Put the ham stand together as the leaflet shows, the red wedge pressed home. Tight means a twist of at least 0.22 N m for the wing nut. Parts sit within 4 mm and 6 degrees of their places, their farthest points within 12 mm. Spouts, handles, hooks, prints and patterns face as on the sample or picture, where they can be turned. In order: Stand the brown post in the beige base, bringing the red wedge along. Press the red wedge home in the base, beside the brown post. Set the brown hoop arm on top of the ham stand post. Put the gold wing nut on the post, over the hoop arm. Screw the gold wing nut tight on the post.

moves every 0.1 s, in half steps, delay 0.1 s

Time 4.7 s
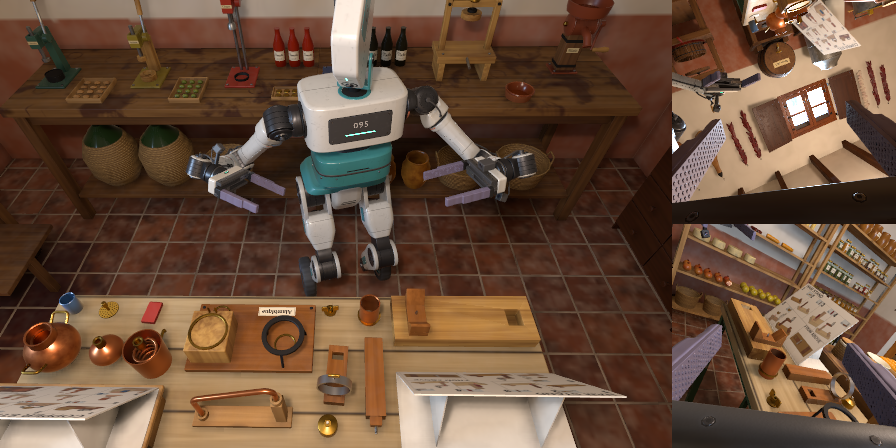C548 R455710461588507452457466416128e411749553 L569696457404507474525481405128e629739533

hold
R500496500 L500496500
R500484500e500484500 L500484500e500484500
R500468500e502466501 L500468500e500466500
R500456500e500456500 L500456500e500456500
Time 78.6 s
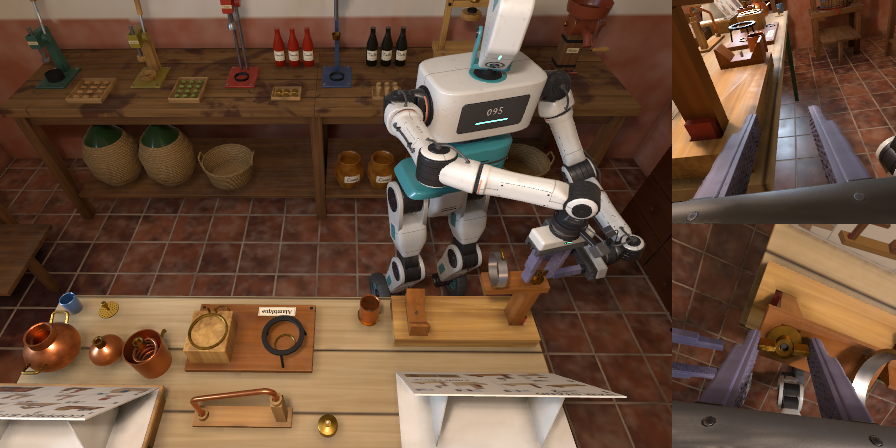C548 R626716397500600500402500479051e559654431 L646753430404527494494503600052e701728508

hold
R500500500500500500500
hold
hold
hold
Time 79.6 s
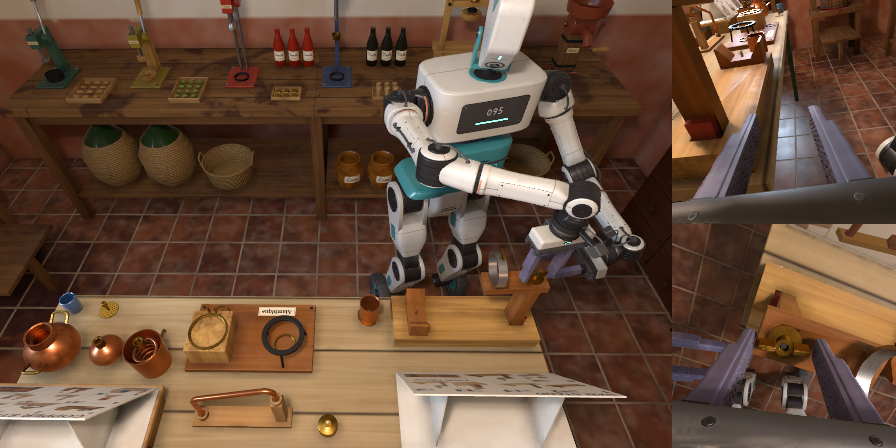C548 R626716397500600500402500480062e559654431 L646753430404527494494503600052e701728508

R500502500499466502500
R498504499497426500500
R500502500499402502500
R498502499500398500500
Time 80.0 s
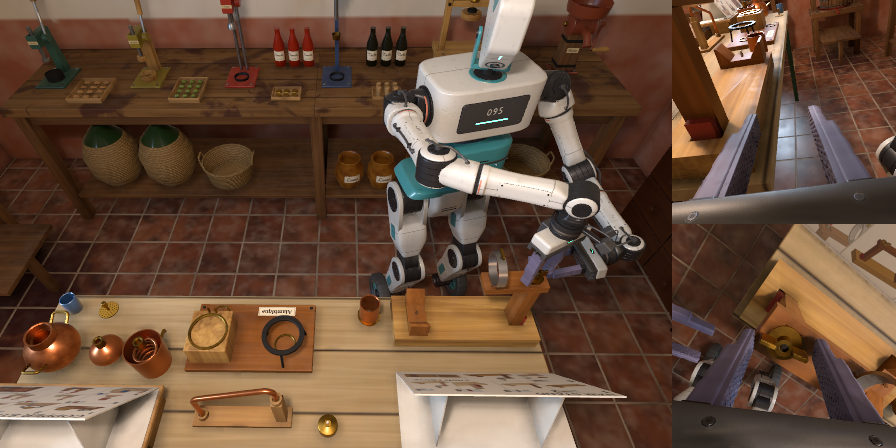C548 R626716397500600499416500445062e559654431 L646753430404527494494503600052e701728508

R500502500500398500500
R500500500500398500500
R500498500500398500500
R500500500499398502500
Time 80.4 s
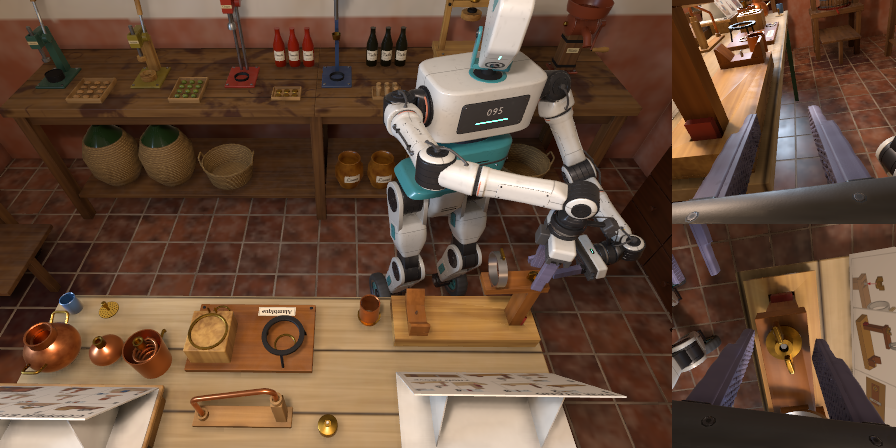C548 R626716397500600499480499402062e558655431 L646753430404527494494503600052e701728508

R500500500499398502500
R500500500500398500500
R500500500500398500500
R500500500499400502500
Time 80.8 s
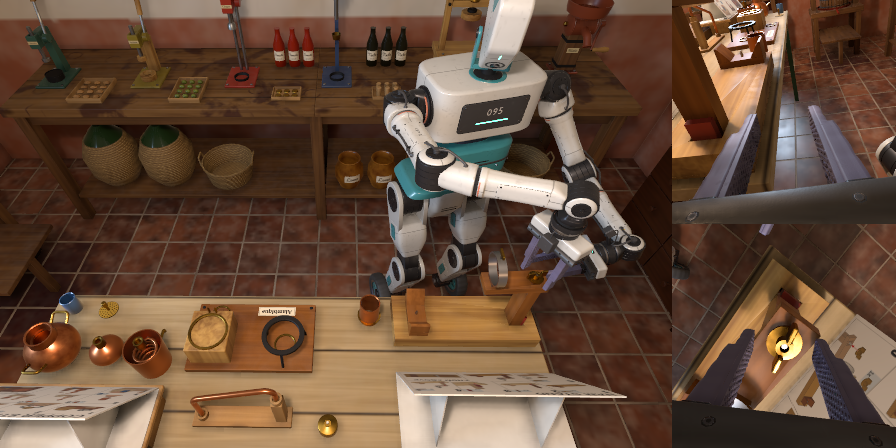C548 R626716397500600499555499417062e558656431 L646753430404527494494503600052e701728508

R500500500500400503500
R500502500502398501500
R500502500500398500500
R498500499500400500500
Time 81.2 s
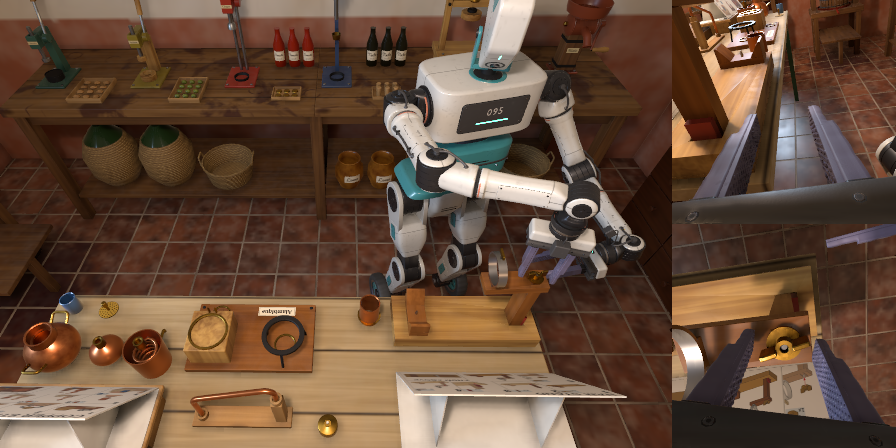C548 R626716397500600499598500479062e559657431 L646753430404527494494503600052e701728508

R500498500499432502500
hold
R500500500500496500500
hold
